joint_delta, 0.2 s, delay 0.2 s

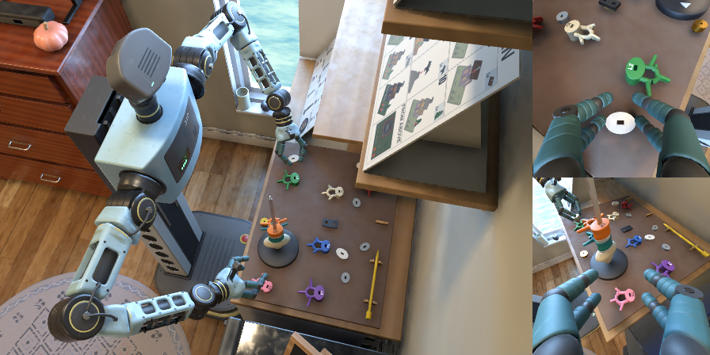R joints 22 103 -67 133 149 -13 -5, 337 -230 931, 38 66 -64, 86 -50 0, 59, tips 19 -38 131, 19 37 131, -19 37 131, -19 -37 131. L joints 2 79 -52 113 93 -17 38, 353 246 798, 34 -55 -77, -85 -53 0, 23, tips 19 21 130, 19 -18 129, -19 -29 131, -19 27 131. Torso joints 753. Base. Camera 589 -631 2257, -19 47 -87, 97 24 -8

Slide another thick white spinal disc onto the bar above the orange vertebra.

R500500500500500500500499t500500500i500500500m500499500r500501500 L539594539634408461695510t500504501i500493502m500508499r500496500 B500500500
